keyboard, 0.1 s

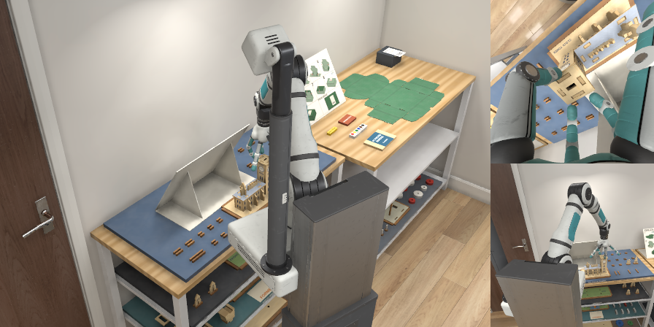R 65 1259 1823, 0 100 -1, -76 1 65, 59, tips 0 -38 147, 113 -37 129, 22 30 147, -22 30 147, -112 -36 129. Base. Camera 1461, -1 58 81, 100 1 0

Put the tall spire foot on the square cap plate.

> a1 r3 x1
